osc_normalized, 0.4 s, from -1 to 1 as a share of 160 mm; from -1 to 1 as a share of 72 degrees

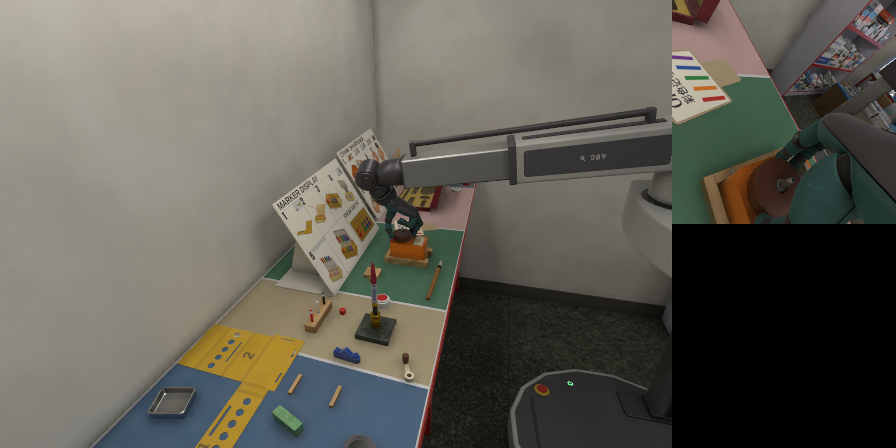R 669 -95 886, 5 2 -100, -87 -48 -5, 53, tips 15 13 122, 24 80 123, 6 81 123, -8 28 66, -17 31 56. Base. Camera 506 902 1413, 32 -84 -43, -95 -31 -9

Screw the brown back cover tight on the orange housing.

[0.003, -0.006, 0.029, 0.000, -0.002, 0.573, -0.41, -0.002, -0.039, -0.002, 0.000, 0.050, 0.000, -0.001, 0.041, 0.000, 0.004, 0.004, 0.038, 0.000, 0.000, 0.040, 0.000, 0.000, 0.000]
